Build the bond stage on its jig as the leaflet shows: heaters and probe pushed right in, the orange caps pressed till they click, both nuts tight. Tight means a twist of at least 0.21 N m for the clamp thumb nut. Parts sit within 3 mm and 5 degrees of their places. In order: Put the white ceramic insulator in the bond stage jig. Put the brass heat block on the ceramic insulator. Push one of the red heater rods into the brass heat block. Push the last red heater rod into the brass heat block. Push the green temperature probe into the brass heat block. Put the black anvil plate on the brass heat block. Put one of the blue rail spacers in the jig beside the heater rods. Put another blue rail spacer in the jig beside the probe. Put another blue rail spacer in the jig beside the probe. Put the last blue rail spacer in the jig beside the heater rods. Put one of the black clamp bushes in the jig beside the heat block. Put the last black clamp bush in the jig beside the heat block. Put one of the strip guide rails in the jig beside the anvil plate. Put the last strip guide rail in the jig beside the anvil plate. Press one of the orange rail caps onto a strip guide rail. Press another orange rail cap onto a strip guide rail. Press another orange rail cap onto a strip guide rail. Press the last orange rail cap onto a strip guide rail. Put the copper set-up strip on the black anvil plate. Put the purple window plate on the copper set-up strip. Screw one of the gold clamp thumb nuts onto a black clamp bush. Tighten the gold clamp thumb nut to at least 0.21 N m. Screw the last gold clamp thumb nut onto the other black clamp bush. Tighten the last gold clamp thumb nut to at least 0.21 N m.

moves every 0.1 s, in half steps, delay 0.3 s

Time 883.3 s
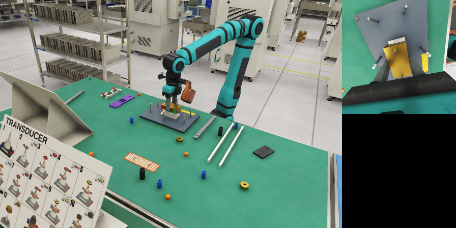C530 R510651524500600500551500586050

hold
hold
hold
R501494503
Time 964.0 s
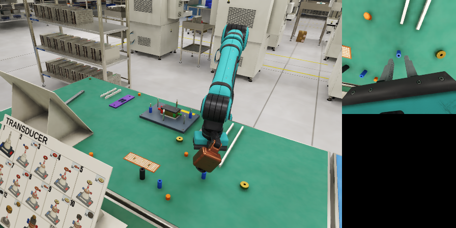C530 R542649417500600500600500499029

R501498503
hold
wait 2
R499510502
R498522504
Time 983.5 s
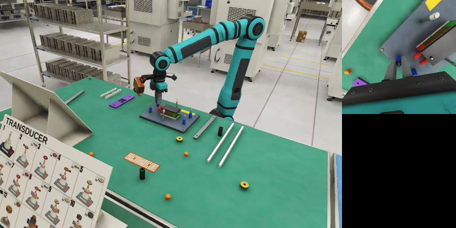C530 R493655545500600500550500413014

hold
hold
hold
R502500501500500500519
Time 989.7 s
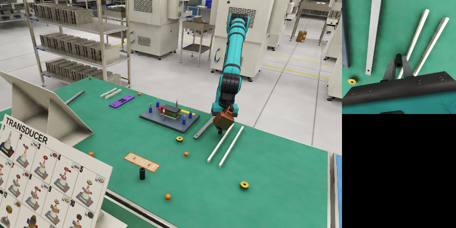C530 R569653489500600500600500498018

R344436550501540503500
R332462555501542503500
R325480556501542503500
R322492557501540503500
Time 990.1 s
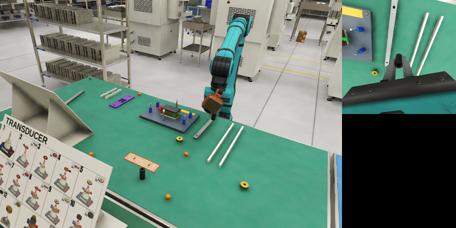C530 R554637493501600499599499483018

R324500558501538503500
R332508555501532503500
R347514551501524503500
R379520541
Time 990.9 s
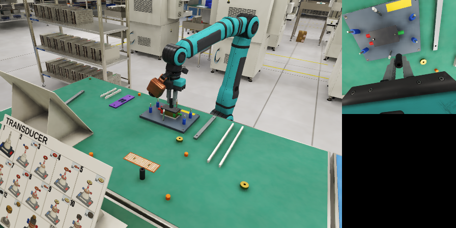C530 R506635508501600499587499451018

hold
hold
hold
hold
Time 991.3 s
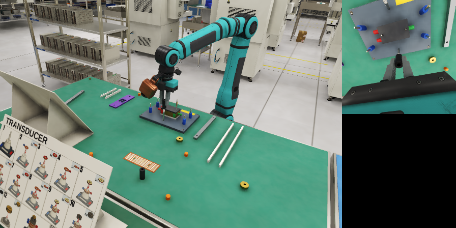C530 R501638509500600500586500450018

R502500501
R500502500
R501504498
R501508498
R502510501
R502514501
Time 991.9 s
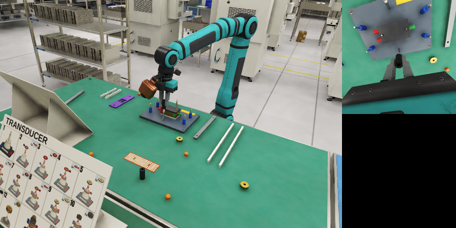C530 R501638509500600500586500450018

R502514501
R502514501
R502514501
R502512501
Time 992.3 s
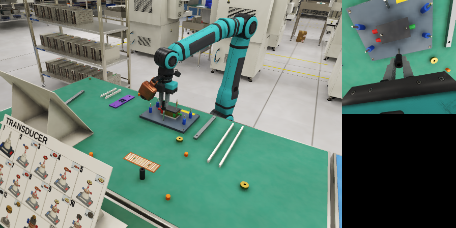C530 R501640509500600500586500450018

R500510500
hold
R501502503
hold
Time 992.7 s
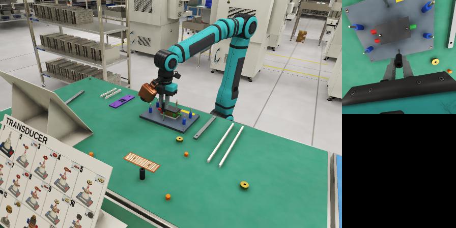C530 R501642509500600500586500450018

R504500502
R503500499
R500500500
R499500502
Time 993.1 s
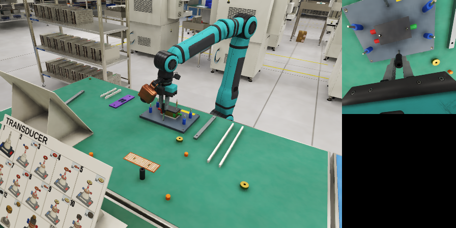C530 R501643509500600500586500450018

R501500503
R504502502
hold
R502506501
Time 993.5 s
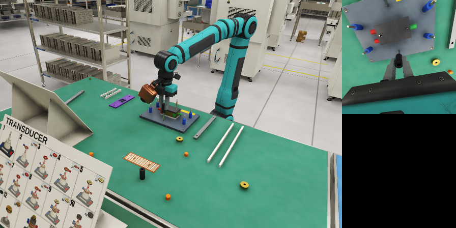C530 R501643509501600500586500450018

R502510501
R502514501
R502520501
R502498501
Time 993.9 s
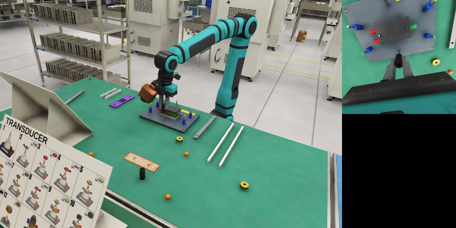C530 R501643509500600500586500450018

hold
hold
hold
hold
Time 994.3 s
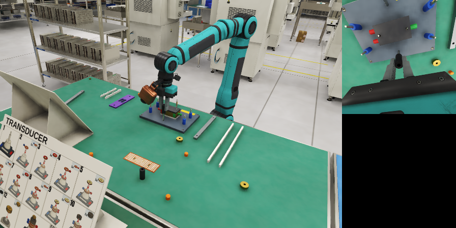C530 R501644509501600500586500450018

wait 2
R500498500
hold
R500498504
R502498505
R504498502
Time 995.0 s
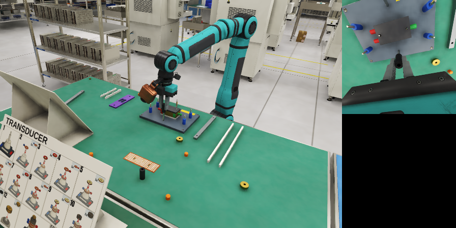C530 R501643509500600500586500450018

R504498497
R500498500
hold
R503498504
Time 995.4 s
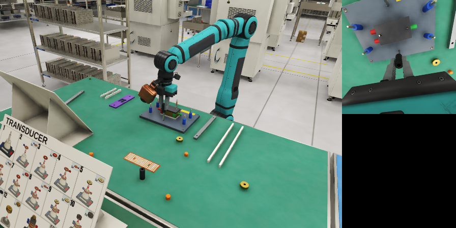C530 R501643509500600500586500450018

R505500503
R504500502
R502502501
R500506500
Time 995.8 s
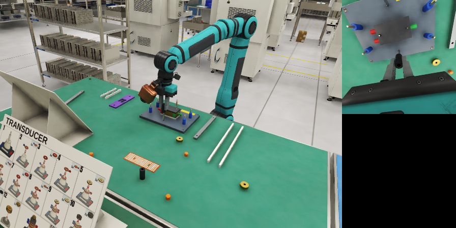C530 R501643509500600500586500450018

R500510500
R501512503
R501514503
R501514503
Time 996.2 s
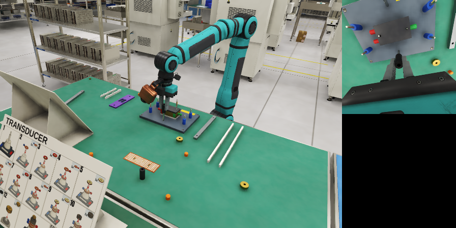C530 R501644509500600500586500450018

R502514501
R502514501
R502514501
R502514501
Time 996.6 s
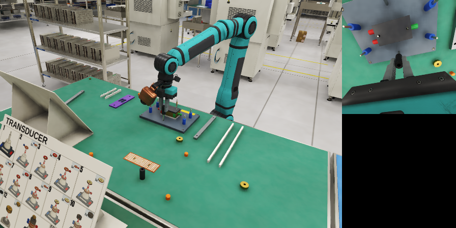C530 R501647509500600500586500450018

R502514501
R502514501
R502514501
R502514501
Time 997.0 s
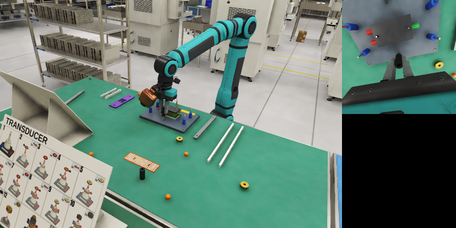C530 R501649509500600500586500450018

R502514501
R502514501
R502514501
R502516501
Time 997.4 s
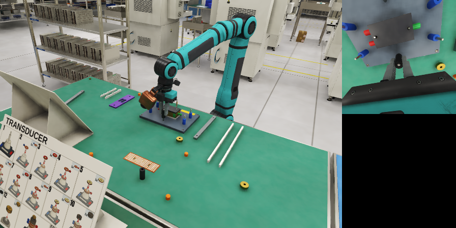C530 R501652509500600500586500450018

R502516501
R500514500
hold
hold
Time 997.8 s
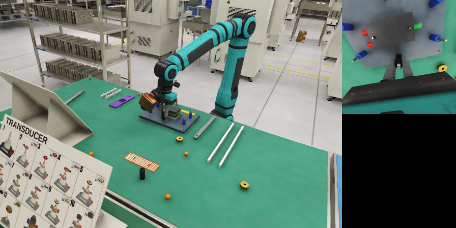C530 R501654509500600500586500450018

hold
hold
R502498501
hold
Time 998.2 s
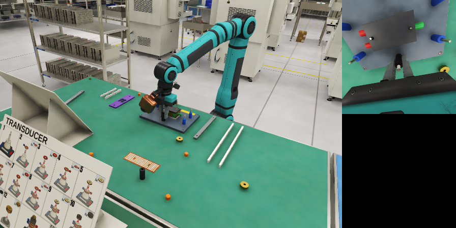C530 R501656509500600500586500450018

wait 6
R502498501500500500515
hold
hold
hold
R501496503
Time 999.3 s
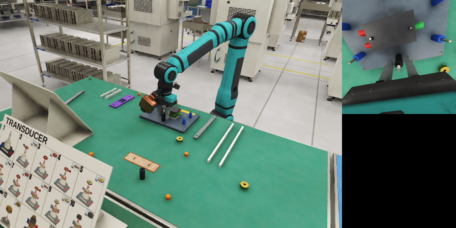C530 R501656509500600500586500450033

R501482503
R499464502
R502436501
R501416498
R498412481
R495422457
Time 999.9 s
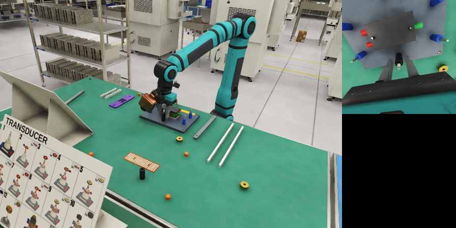C530 R501652509500600500586500450033

R488440416
R482456379
R476470350
R473480335
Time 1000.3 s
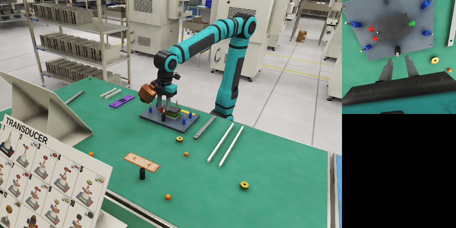C530 R500640504500600500586500450033

R474488328
R473492326
R474496324
R474498324
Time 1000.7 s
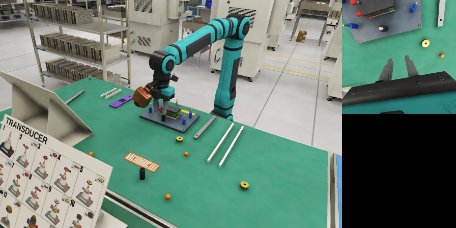C530 R496636481500600501586500450033

R474500324
R474504324
R474510324497500501500
R474518327
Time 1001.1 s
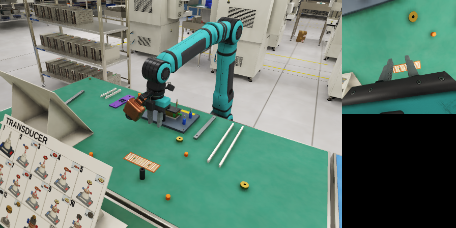C530 R492636454500600501586500450033

R475528340
R478540360
R484544398
R490542435
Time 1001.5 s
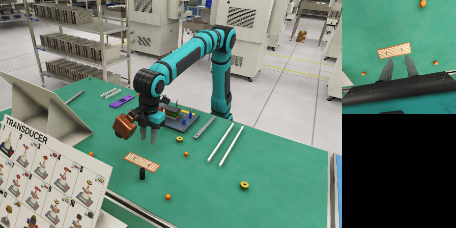C530 R487638428500600501586500450033

R496530467
R500518487
hold
hold
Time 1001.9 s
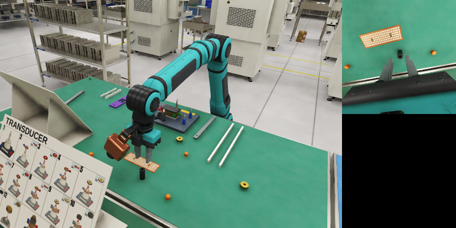C530 R485645415500600500586500450033

R502500501
hold
hold
R501514503
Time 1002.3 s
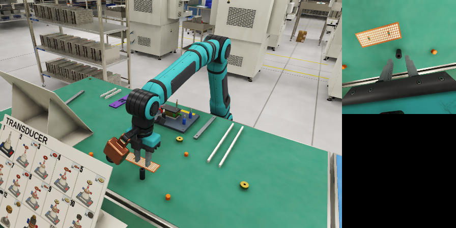C530 R485647414500600500586500450033

R501528503
R499540502
R500542500
R502540501
R504538502
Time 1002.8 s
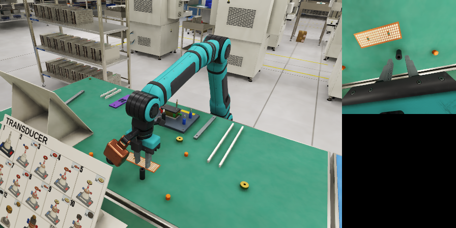C530 R485650414500600500586500450033

R502534501
R501530503
R501520503
hold
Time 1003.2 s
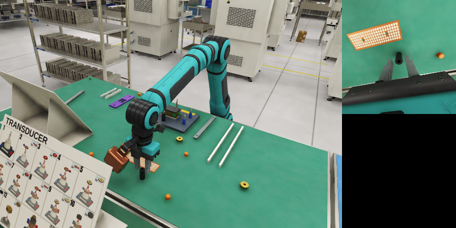C530 R485656414500600500586500450033

hold
hold
R502498501
hold
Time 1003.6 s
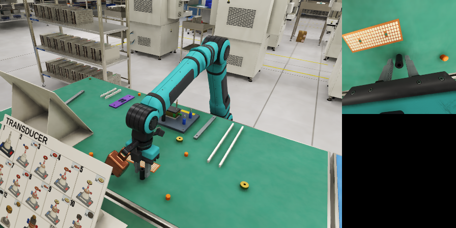C530 R485659414500600500586500450033

R502498501500500500467
hold
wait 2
R502494501
R504478502
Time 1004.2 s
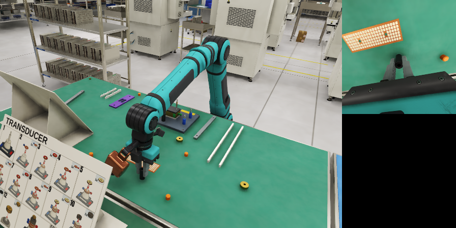C530 R485660414500600500586500450018

R504456506
R507420521500504500500
R513390542500508500500
R523380580500512500500
R533388614500514500500
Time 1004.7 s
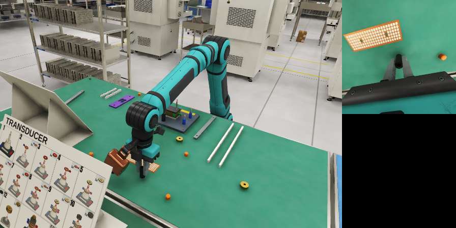C530 R485655414500600500586500450018

R541410643500518500500
R547436662500520500500
R549458672502522501500
R550476679502522501500
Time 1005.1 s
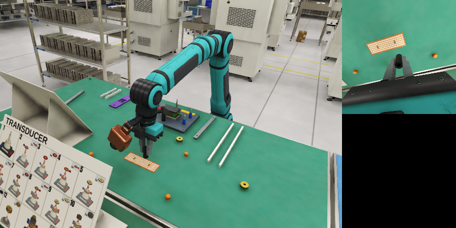C530 R488638428500600499583499444018

R551486681502524501500
R551492681502524501500
R551496681500526500500
R551498681500526500500
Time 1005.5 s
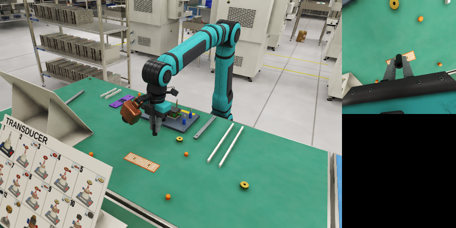C530 R496633454500600500575500434018

R551498681500524500500
R551498681502524501500
R551498681502522501500
R551500681503522499500
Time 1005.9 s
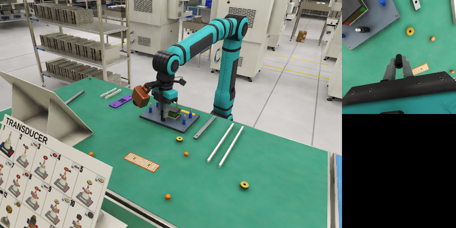C530 R503633481500600499566499425018

R550502683503520499500
R551504681503520499500
R549510672502516501500
R543514656502512501500
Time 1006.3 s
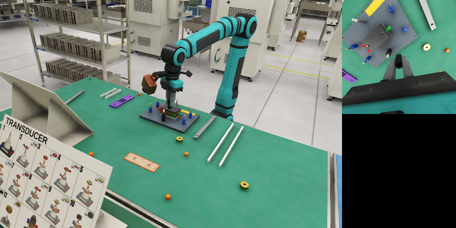C530 R510633508500600499557499418018

R535516622502508501500
R523518588
R514516554
R506512528
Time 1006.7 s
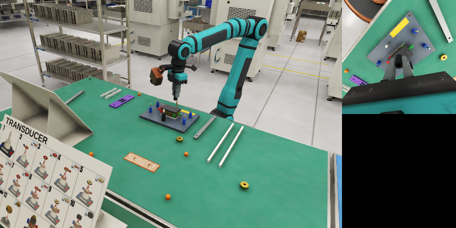C530 R517635532500600499551499414018

R503506513
hold
hold
hold
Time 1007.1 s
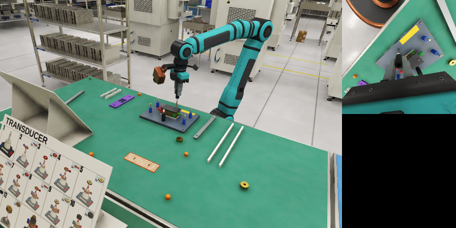C530 R519638539500600500550500413018

hold
R499500502
R499502502
R499506502
R501510503
R501512503
R501514503
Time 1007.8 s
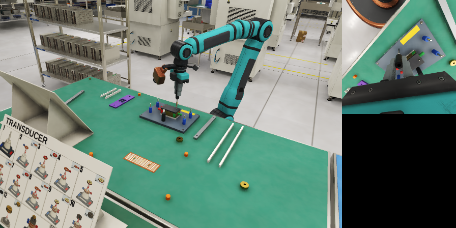C530 R518638539500600500550500413018

R501514503
R499514502
R499514502
R499514502
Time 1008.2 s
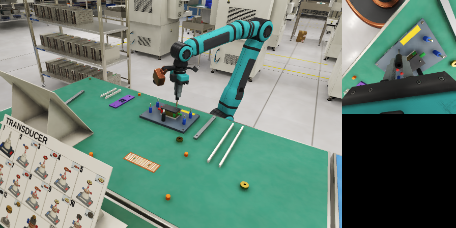C530 R518640539500600500550500413018

R499510502
R499506502
R501502503
R503500504
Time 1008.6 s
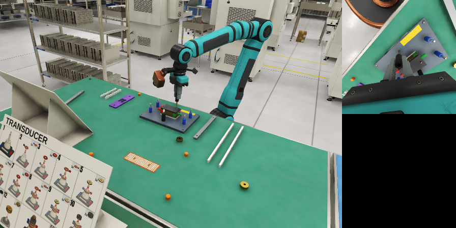C530 R518643539500600500550500413018

R504500502
R503500499
R500500500
R498500504
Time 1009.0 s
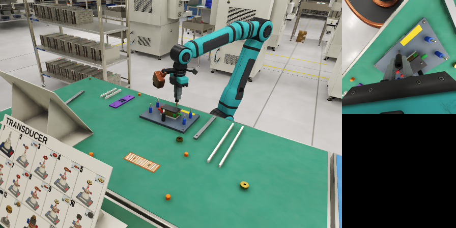C530 R518643539500600500550500413018

R501498503
R504500502
R502500501
R499502502
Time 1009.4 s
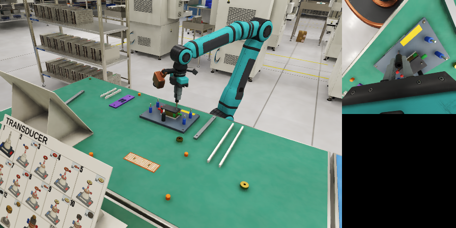C530 R518643539500600500550500413018

R499506502
R499510502
R501514503
R501514503
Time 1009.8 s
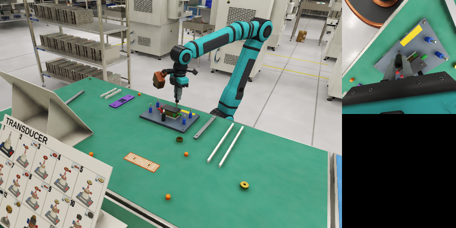C530 R518644539500600500550500413018

R501514503
R501514503
R500514500
R500514500
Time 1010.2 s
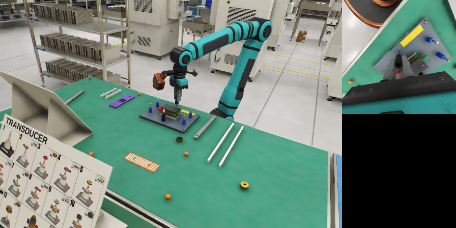C530 R518646539500600500550500413018

R500514500
R501514503
R501516503
R501516503
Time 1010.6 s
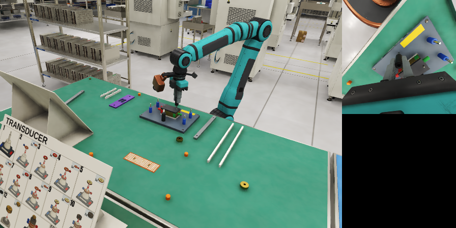C530 R518649539500600500550500413018

R501516503
R501514503
R499514502
R500514500
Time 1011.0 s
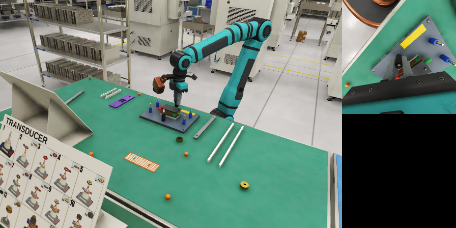C530 R518651539500600500550500413018

R502514501
R502514501
R501514503
R501512503
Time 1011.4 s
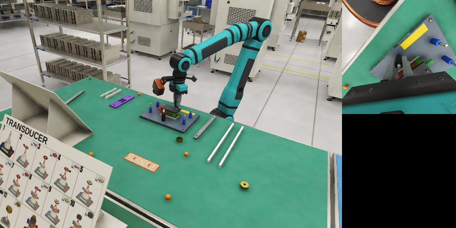C530 R518654539500600500550500413018

hold
hold
hold
R499500502500500500514
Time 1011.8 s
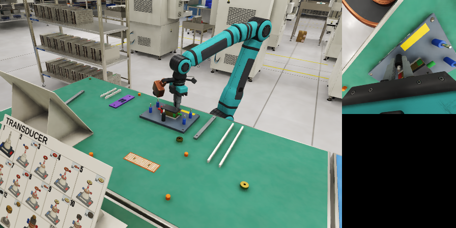C530 R518656539500600500550500413018

R499500502500500500513
hold
hold
R502492501
